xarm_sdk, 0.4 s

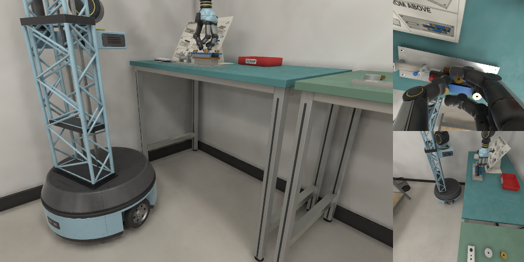R 411 -450 954, 0 0 -100, -19 -98 0, 32, tips 0 -29 176, 30 -9 161, 0 27 178, -30 -17 149. Base. Camera -734 -1065 951, 81 47 -35, 50 -86 1
arm.set_servo_cartesian([411.0, -450.0, 954.0, -179.8, -0.2, -10.7])
arm.set_gripper_position(181)
arm.move_thumb(0.0, -28.9, 176.0)
arm.move_index(30.3, -9.1, 161.4)
arm.move_middle(0.0, 26.7, 177.9)
arm.move_ring(-30.3, -17.4, 149.4)
base.move(0.0, 0.0, 0.0)

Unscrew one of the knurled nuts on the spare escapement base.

arm.set_servo_cartesian([411.4, -450.3, 950.1, -180.0, -0.2, -54.7])
arm.set_gripper_position(180)
arm.move_thumb(0.0, -29.4, 175.8)
arm.move_index(30.3, -9.0, 161.3)
arm.move_middle(0.0, 26.9, 177.9)
arm.move_ring(-30.3, -17.3, 149.4)
